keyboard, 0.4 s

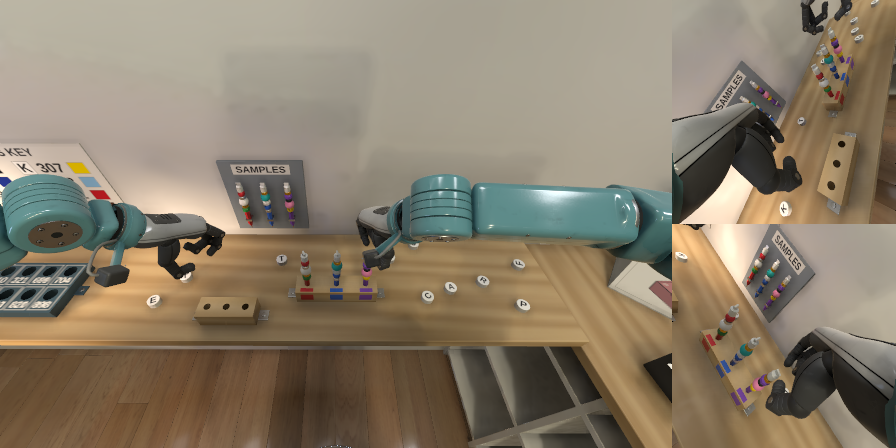R 69 398 318, 0 100 0, -36 0 93, 14, tips 17 26 106, 17 67 107, 7 43 74. L -249 395 294, 0 100 0, -58 0 -82, 15, tips 17 -26 107, 17 -68 108, 6 -44 74. Base. Head 0 45. Camera 548, 0 71 71, 100 0 0

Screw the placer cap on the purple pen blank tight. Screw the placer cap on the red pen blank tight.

R> r4 q17 L> x1
